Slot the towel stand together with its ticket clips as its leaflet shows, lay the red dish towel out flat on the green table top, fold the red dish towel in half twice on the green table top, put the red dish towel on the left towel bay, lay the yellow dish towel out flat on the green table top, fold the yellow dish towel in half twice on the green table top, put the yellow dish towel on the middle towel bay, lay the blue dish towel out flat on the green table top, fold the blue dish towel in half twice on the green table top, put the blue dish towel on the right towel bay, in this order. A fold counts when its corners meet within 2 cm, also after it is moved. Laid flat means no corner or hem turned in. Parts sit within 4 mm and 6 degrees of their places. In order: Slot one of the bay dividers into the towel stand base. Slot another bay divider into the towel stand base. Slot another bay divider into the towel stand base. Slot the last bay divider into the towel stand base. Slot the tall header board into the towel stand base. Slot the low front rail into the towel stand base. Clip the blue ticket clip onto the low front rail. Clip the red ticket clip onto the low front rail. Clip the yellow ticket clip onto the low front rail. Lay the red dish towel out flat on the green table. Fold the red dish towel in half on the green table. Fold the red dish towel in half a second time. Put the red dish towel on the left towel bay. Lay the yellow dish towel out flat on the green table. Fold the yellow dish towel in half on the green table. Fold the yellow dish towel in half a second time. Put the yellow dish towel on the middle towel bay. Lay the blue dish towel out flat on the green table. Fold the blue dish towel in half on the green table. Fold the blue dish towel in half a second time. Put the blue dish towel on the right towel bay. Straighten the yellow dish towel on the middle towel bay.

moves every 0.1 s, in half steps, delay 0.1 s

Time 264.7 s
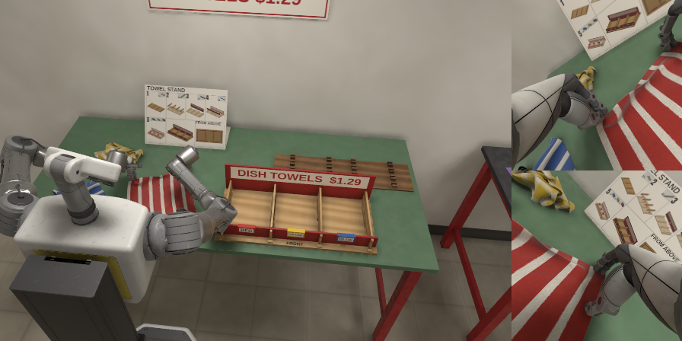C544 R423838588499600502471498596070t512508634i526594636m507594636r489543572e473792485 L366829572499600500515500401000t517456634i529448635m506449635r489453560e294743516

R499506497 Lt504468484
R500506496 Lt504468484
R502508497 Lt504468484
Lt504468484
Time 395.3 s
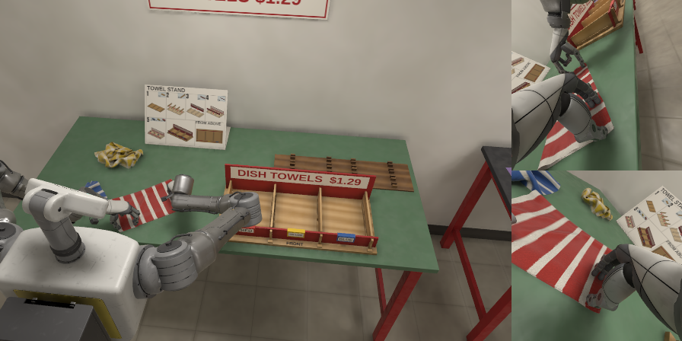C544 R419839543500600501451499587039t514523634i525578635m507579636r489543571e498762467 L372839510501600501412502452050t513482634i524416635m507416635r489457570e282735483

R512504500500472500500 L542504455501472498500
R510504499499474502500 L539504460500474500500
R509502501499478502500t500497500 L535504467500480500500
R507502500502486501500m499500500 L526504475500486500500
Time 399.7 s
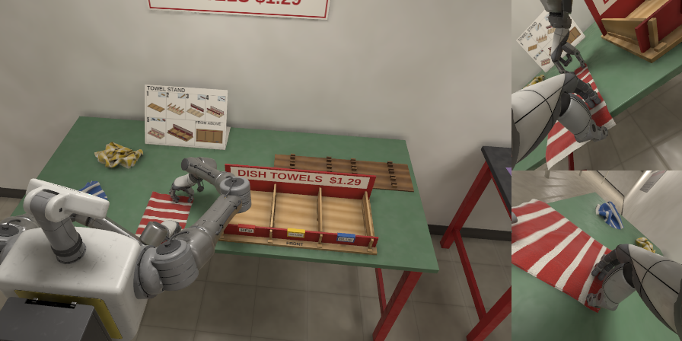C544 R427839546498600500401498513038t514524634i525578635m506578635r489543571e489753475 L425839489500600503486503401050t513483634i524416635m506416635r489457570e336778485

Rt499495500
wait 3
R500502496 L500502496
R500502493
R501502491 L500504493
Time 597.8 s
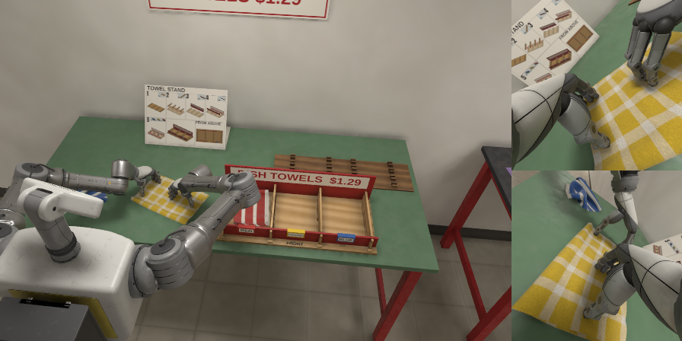C544 R425839544499600501415499552084t510501634i525601635m506601635r489601631e494744472 L387839565501600502449502414081t511497634i525400636m507400636r489402632e309753492

R496504468501524503500t500500499 L517502503500522500500t500493500
R496504468501524503500 L517502503501522498500t500496500m500501500r500502500
R494506471501524503500 L518500501501524498500t500498500m500502500r500504500
R493506473501524503500 L519500499503524499500t500499500
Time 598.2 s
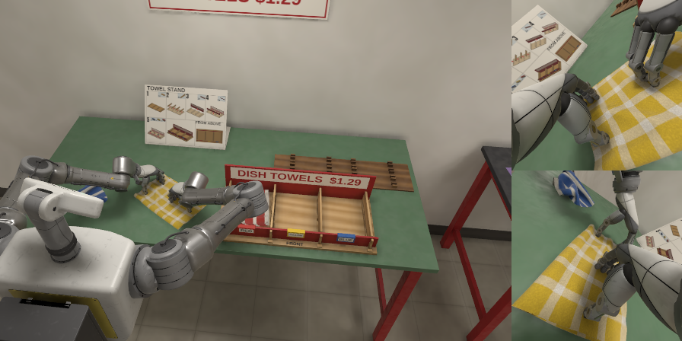C544 R425839538499600501425498566084t510501633i525601635m506601635r489601631e501750467 L391839566501600501435502424074t511493634i525403636m507402636r489404632e313749494

R491504472501524503500t500500501 L517500498503524499500i500499500
R489506471502524501500 L515500497501522498500t500500499
R490506473502524501500 L517500498500522500500
R487506474499524502500 L517500498500522500500t500499500
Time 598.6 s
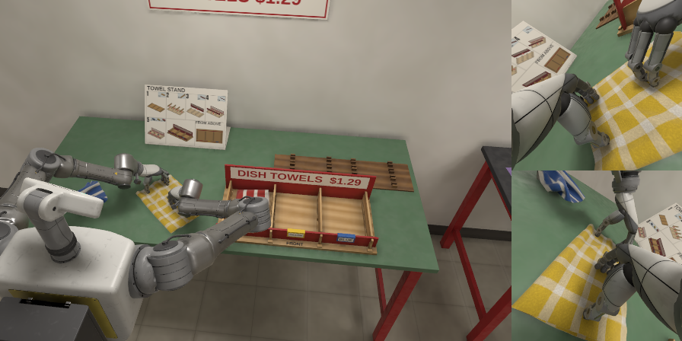C544 R423839533499600502438498578086t510500634i525601635m506601635r489601631e505761460 L395839566502600501423502437076t511495634i525403636m507404636r489407632e320742497

R487506474501524503500t500502500 L518500497503522499500m500501500r500502500
R485506473502524501500 L518498489500524500500t500498501i500501500
R484506475502524501500 L514500492500524500500
R482504476502524501500t500502500 L514500492500524500500
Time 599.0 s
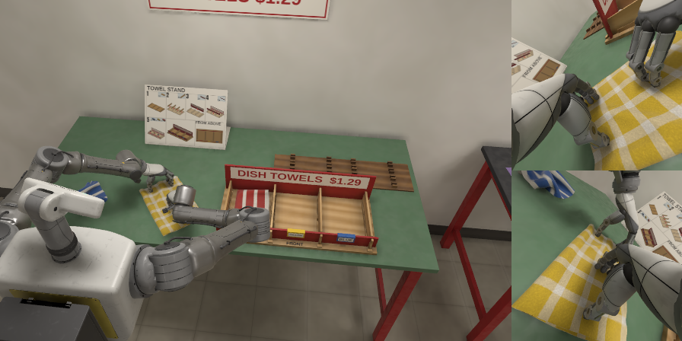C544 R421839528499600502452498588085t510500634i525601635m506601635r489601631e505769456 L399839566502600501413502451076t511496634i525403636m507404635r489408632e327741498

R482504476501524503500 L515500490500524500500t500498500
R482504478502524501500 L517500491501522498500
R482504478502524501500 L517500491501522498500
R480504479502524501500 L515500490500524500500
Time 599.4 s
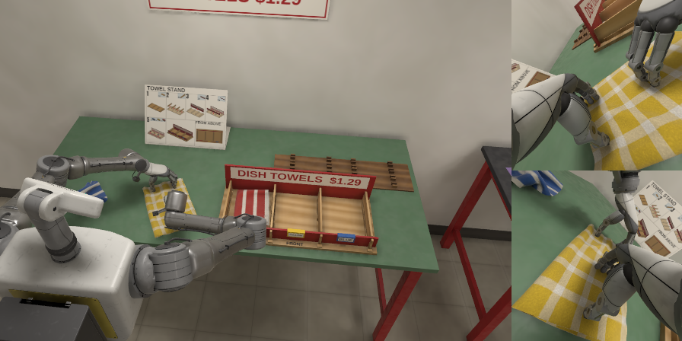C544 R417839524499600502468498595084t510501634i525601635m506601635r489601631e502776453 L403839565502600501406502466076t511496634i525403636m507405635r489408632e328749496

R480504479502524501500 L514500487500524500500
R477504480500524500500 L514500487500524500500
R478504483500524500500t500501501 L514500487500524500500
R478504483502524501500 L514500487501522498500i500500499
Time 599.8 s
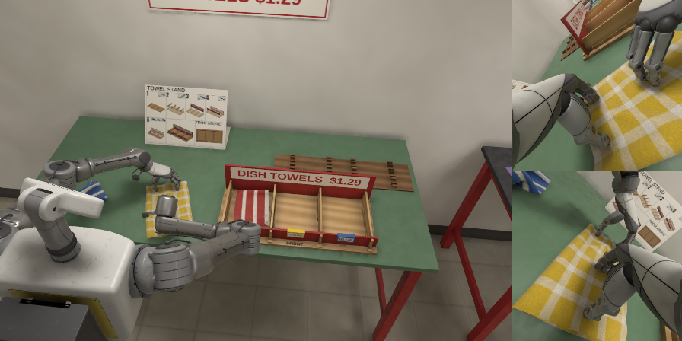C544 R413839520499600501485498599084t511501634i525601635m506601635r489601631e497782452 L406839563502600500401502484076t511496634i525403636m507405635r489408632e334754495

R478504483502524501500 L512500486501522498500
R477504484503524499500 L513500485500524500500
R476504486503524499500t500499500i500499500 L512500484500522500500
R477504487500522500500t500503500i500497500m500498500r500496500 L511500485500520500500
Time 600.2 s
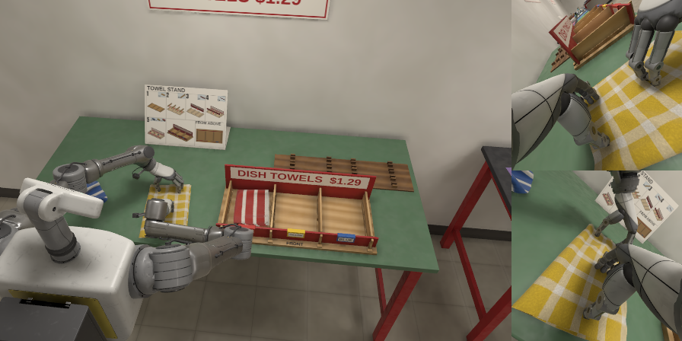C544 R409839517500600502502498600084t510501634i525601635m506601635r489601631e490788451 L409839561503600500400503501077t511497634i525403635m507405635r489408632e343756493

R481504489500518500500t500508500i500494500m500497500r500494500 L507500488500518500500
R486504492503512499500t500509501i500494501m500496500 L505500487500512500500
R491504495503508499500t500507500r500495500 L503500486500508500500
Rt500504500i500498500m500497500r500496500 L497500489
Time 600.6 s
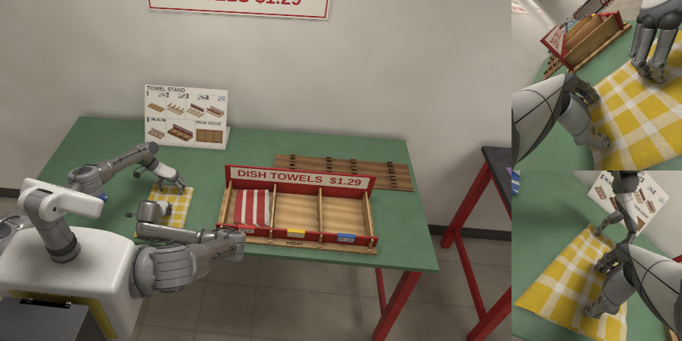C544 R406839515500600502513498599076t511504635i525595636m506598635r489596631e484792451 L411839560503600500401502512077t511497634i525403635m507405635r489408632e357756491

R494504499t499496499i500506499m500504500r500506500 L495500493500500500500
Rt499494499r500508500
Rt499494499i500506500
R499504497t499495499
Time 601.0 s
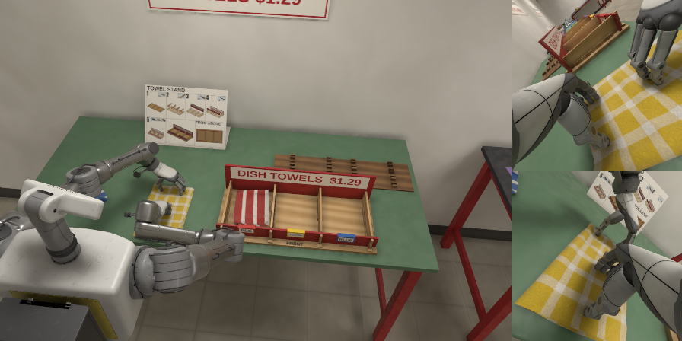C544 R405839516500600502514498599082t511502634i525600635m506600635r489600631e483793452 L411839560502600500401502513077t511497634i525403635m507404635r489408632e355757491

hold
hold
hold
Lt500503500i500497500m500494500r500491500
Rt500497500
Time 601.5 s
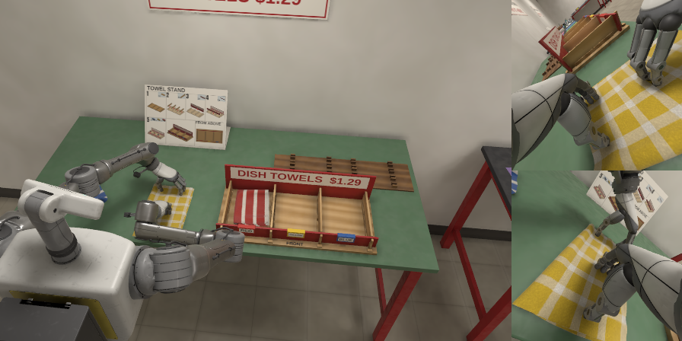C544 R406839516500600502514498599085t510500633i525601636m506601635r489602631e483793452 L411839560502600500401502513077t511497634i525403635m507404635r489408632e354757492

Li500497500r500491499
Rt500498501 Li500498500
Li500498500
Lr500499500
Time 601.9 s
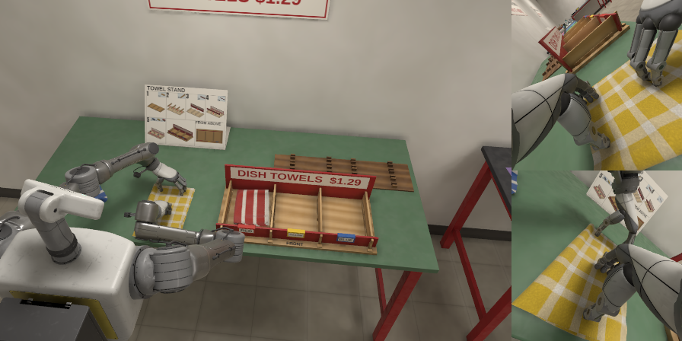C544 R406839516500600502514498599085t510500634i525601636m506601635r489602631e483793452 L412839559502600500401502513083t511499634i525400635m507400635r489399631e354757492

hold
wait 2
R499504495t500499499 L495500493
R498504492 L493500489
R496504486t500499499 L491500483
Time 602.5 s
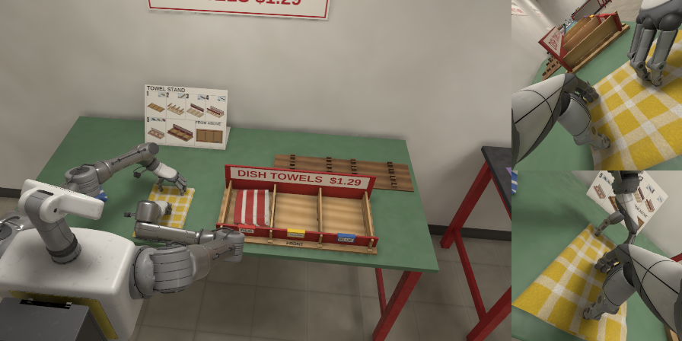C544 R406839515500600502514498599085t510500634i525601636m506601635r489602631e483793452 L412839559502600500401502513084t510499634i525399635m507399635r489398631e354757492

R495504481 L490500478
R495504476 L490500473
R495504472t500499500 L490500469
R495504469 L490500469
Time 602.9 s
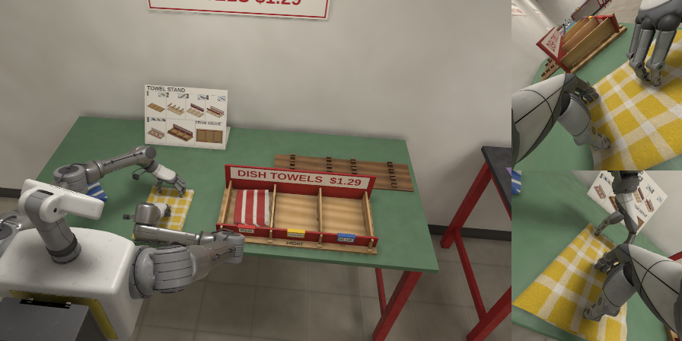C544 R405839512500600502514498599085t510500633i525601636m506602635r489602631e483795450 L411839556502600500401502513084t510500634i525399635m506399635r489398631e341757494

R495504469 L492500470
R495504472 L494502471497498501500
R497504473t500499500 L493502473
R497506477500498500500 L494502478
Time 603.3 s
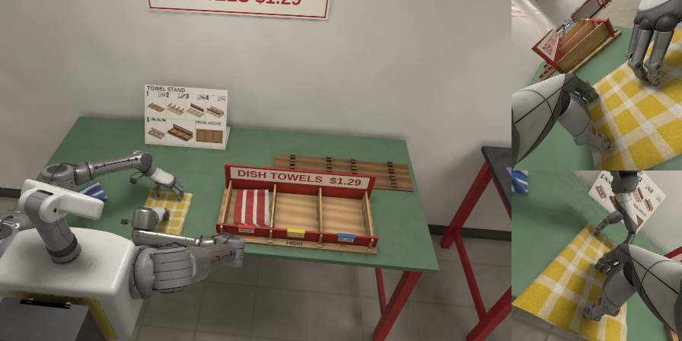C544 R404839507500600502514498599085t510501634i525601636m506602635r489602631e483797448 L410839551502600500401502513085t510500634i525399635m506399635r489398631e332757494

R497504482 L495502485
L496504491
R499504495m500499500
hold
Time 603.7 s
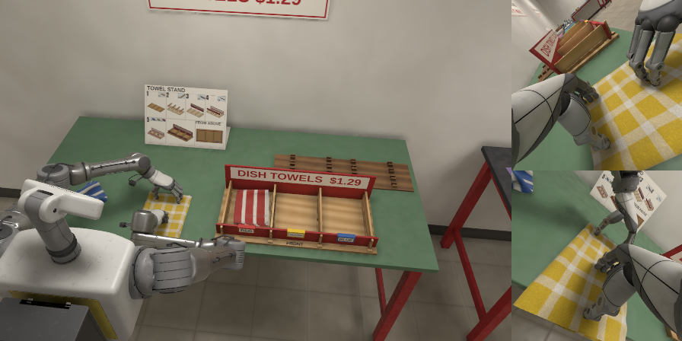C544 R404839504500600502514498599085t510501634i525601636m506602635r489602631e483798446 L409839547502600500401502512085t510500634i525399635m506399635r489398631e328757494

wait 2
R499500497i500501500 L496498495i500499500m500499500
R500494496 L496494495500498500500m500498500
R501484494 L495484497502496501500
R503476495503500499500 L492474493502494501500m500499500
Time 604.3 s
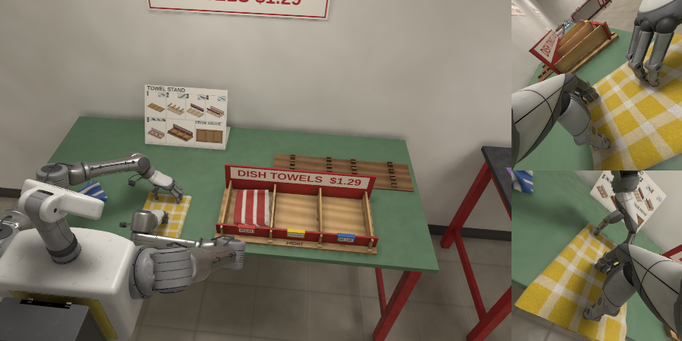C544 R404839503500600502514498599085t510500634i525602636m506601635r489602631e483798446 L409839547502600499401502512085t510500634i525398635m506398635r489398631e327756494

R508474491 L486470488502488501500
R512476486503500499500m500501500 L479472484500480500500
R516482484504500500500 L471476479499474502500
R520486481506498501500 L465480473499470502500e444452500
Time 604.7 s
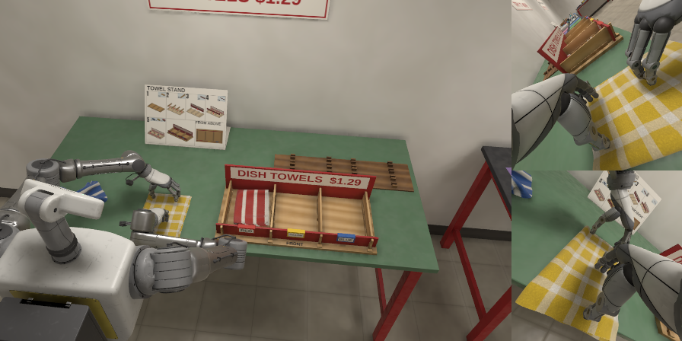C544 R406834502500600503514497599086t510500634i525602636m506601635r489602631e485797446 L406834545501600500400501503086t510500634i525398635m506397635r489398631e319751495

R524490479t500501500 L462480469500466500500
R526490478503498502500e532494484 L462482466500466500500
R525490477505500503500e532496484 L464484463500466500500
R524492479506500501500 L466484462498466499500
